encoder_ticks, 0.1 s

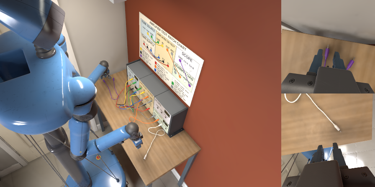R joints 12 -23 132 2 -101 -11, 314 -260 151, 14 0 -99, -1 -100 0, 26. L joints 36 9 82 -19 -78 55, 414 548 66, 0 39 -92, 100 0 0, 30. Torso joints 827. Base. Camera 21 -781 1318, 35 57 -74, 85 -52 0
2188,1791,3549,2067,895,1917,26,2461,2156,2983,1836,1157,2678,30,827,0,0,2048

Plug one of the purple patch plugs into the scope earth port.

2186,1792,3548,2066,895,1919,26,2459,2159,2953,1833,1181,2691,24,827,0,0,2048
